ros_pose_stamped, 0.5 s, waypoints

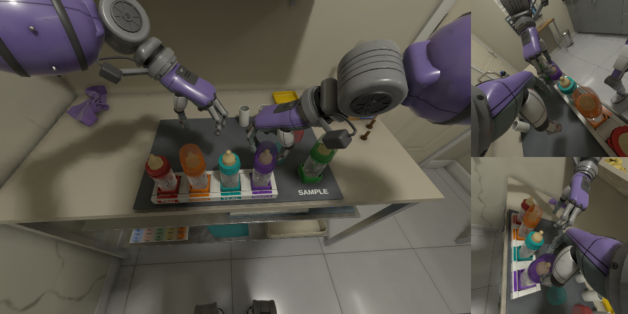R 418 -88 176, 1 0 -100, 58 81 0, 41, tips 14 18 124, 25 74 125, 6 74 124, -10 43 56. L 485 62 195, 0 0 -100, 17 98 0, 63, tips 15 -8 124, 24 -86 126, 6 -85 125, -10 -40 64. Base. Head -3 53. Camera 164 -4 488, 61 -3 -79, -5 -100 0
right_pose: {position: {x: 0.4176, y: -0.0876, z: 0.1761}, orientation: {x: 0.305, y: 0.952, z: 0.001, w: 0.006}}
right_gripper: {position: 0.0407}
right_thumb: {thumb_x: 0.0142, thumb_y: 0.0180, thumb_z: 0.1239}
right_index: {index_x: 0.0245, index_y: 0.0736, index_z: 0.1246}
right_middle: {middle_x: 0.0057, middle_y: 0.0738, middle_z: 0.1242}
right_ring: {ring_x: -0.0098, ring_y: 0.0428, ring_z: 0.0558}
left_pose: {position: {x: 0.4847, y: 0.0625, z: 0.1953}, orientation: {x: 0.087, y: 0.996, z: -0.001, w: 0.001}}
left_gripper: {position: 0.0627}
left_thumb: {thumb_x: 0.0145, thumb_y: -0.0075, thumb_z: 0.1244}
left_index: {index_x: 0.0241, index_y: -0.0856, index_z: 0.1257}
left_middle: {middle_x: 0.0061, middle_y: -0.0848, middle_z: 0.1253}
left_ring: {ring_x: -0.0098, ring_y: -0.0404, ring_z: 0.0644}
base: {forward: 0.0000, left: 0.0000, turn_left: 0.000}
head: {pan: -0.048, tilt: 0.920}

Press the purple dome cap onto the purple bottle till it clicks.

right_pose: {position: {x: 0.4160, y: -0.0896, z: 0.1827}, orientation: {x: 0.305, y: 0.952, z: -0.003, w: 0.001}}
right_gripper: {position: 0.0253}
right_thumb: {thumb_x: 0.0184, thumb_y: 0.0498, thumb_z: 0.1154}
right_index: {index_x: 0.0223, index_y: 0.0579, index_z: 0.1213}
right_middle: {middle_x: 0.0058, middle_y: 0.0621, middle_z: 0.1211}
right_ring: {ring_x: -0.0098, ring_y: 0.0428, ring_z: 0.0557}
left_pose: {position: {x: 0.5216, y: 0.0499, z: 0.1755}, orientation: {x: 0.056, y: 0.998, z: -0.001, w: 0.003}}
left_gripper: {position: 0.0620}
left_thumb: {thumb_x: 0.0145, thumb_y: -0.0085, thumb_z: 0.1244}
left_index: {index_x: 0.0234, index_y: -0.0855, index_z: 0.1257}
left_middle: {middle_x: 0.0060, middle_y: -0.0848, middle_z: 0.1253}
left_ring: {ring_x: -0.0099, ring_y: -0.0404, ring_z: 0.0659}
base: {forward: 0.0000, left: 0.0001, turn_left: 0.000}
